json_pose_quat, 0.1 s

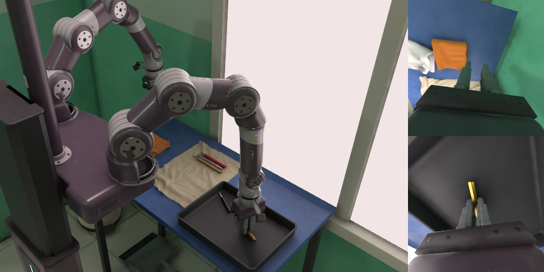R 342 -368 18, 0 0 -100, -95 32 0, 11. L 515 244 163, 8 1 -100, 100 1 8, 25. Base. Camera -444 -913 1041, 60 56 -58, 69 -72 1
{"right": {"position": [0.342, -0.368, 0.018], "rotation": [0.000, 0.584, -0.812, -0.001], "gripper": 0.011}, "left": {"position": [0.515, 0.244, 0.163], "rotation": [0.023, 0.702, 0.711, 0.030], "gripper": 0.025}, "base": [0.000, 0.000, 0.000]}

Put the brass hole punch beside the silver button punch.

{"right": {"position": [0.342, -0.368, 0.039], "gripper": 0.000}}
